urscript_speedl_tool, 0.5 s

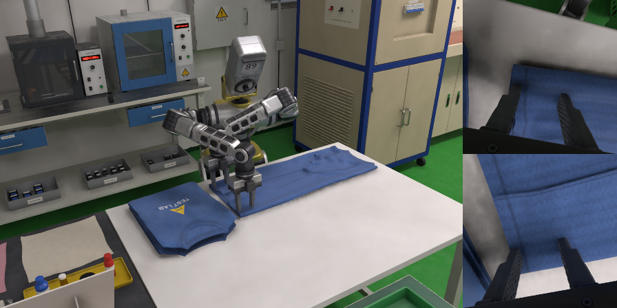R 21 828 1300, -1 100 0, 88 1 48, 44. L -72 828 1471, 1 100 0, 87 -1 48, 44. Base. Camera 854, -1 43 90, 100 3 0

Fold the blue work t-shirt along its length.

speedl(in_tool([0.001, 0.000, 0.007, 0.00, 0.00, 0.00]), a=5) # right
rq_move(153) # right
speedl(in_tool([0.000, 0.000, 0.005, 0.00, 0.00, 0.00]), a=5) # left
rq_move(152) # left
set_base([0.000, 0.000, 0.000])
